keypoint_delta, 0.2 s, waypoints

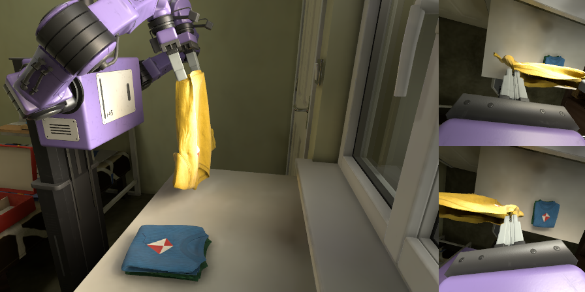R -108 65 786, 32 95 6, 22 -1 -98, 3. L -80 66 973, 29 95 -15, -17 -10 -98, 3. Base. Camera 1258, 0 33 94, 100 -1 0

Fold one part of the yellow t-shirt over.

R499500492501499496499499505 L501500506499499497501500505 B500500500
